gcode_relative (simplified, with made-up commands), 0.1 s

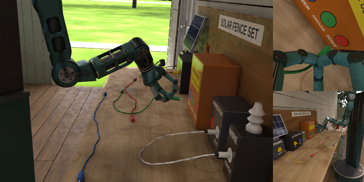R 455 -262 93, 32 -60 -73, -60 -72 34, 1, tips 0 -10 137, 5 3 134, -10 6 137. Base. Camera -493 -763 469, 77 55 -32, 59 -81 5

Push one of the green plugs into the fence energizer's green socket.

G91 G1 X8.3 Y3.2 Z-5.0 A0.3 B0.5 C2.2 S0.0
